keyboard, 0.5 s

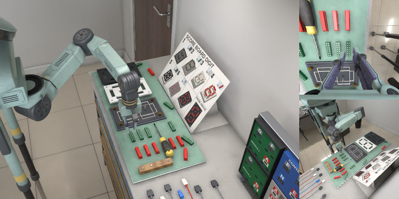R -77 1026 960, 0 100 0, -95 0 -31, 21. Base. Camera 1115, 0 67 74, 100 0 0

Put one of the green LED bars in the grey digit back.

> d1 f16 q1
